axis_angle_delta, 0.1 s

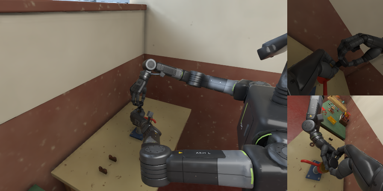R 587 -103 237, 0 1 -100, 21 98 1, 33, tips 15 22 124, 25 70 125, 6 71 125, -10 41 63, -21 39 57. L 589 -110 188, 22 -97 -4, -97 -22 0, 0, tips 15 -42 123, 17 -51 125, 6 -45 62, -10 -43 56, -22 -42 51. Base. Camera 246 612 724, 35 -80 -49, -91 -41 2

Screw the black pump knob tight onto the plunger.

right position: 0.0 0.1 -0.7; rotation: -0.96 -0.09 0.25 0.1; gripper: 1.8; thumb: 0.4 3.9 -1.5; index: -0.4 -2.2 -0.7; middle: -0.1 -2.0 -0.8; ring: 0.0 0.0 -0.2; little: 0.1 0.1 -0.2
left position: -0.1 0.4 0.0; rotation: -0.38 -0.29 0.88 0.2; thumb: 0.5 -3.3 -1.9; index: 0.9 3.8 -2.5; middle: 0.0 0.1 0.1; ring: 0.0 0.0 0.0; little: 0.0 0.0 0.0
base: 0.0 0.0 0.0
